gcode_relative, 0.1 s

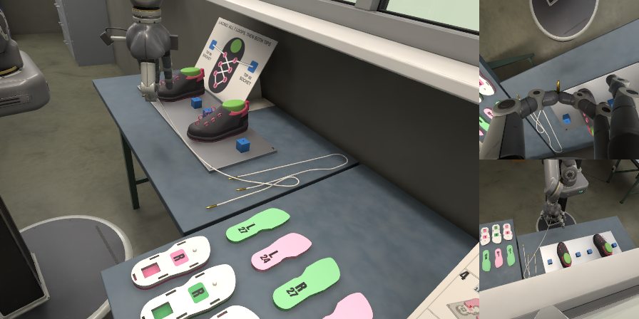R 359 -263 206, -1 0 -100, 57 82 -1, 0, tips 0 -13 158, 30 95 177, 0 7 160, -30 95 177. Base. Camera 50 -923 532, 56 59 -58, 76 -64 9

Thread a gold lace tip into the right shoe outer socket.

G91 G1 X3.5 Y24.4 Z-3.1 A0.8 B0.0 C-3.3 S0.0
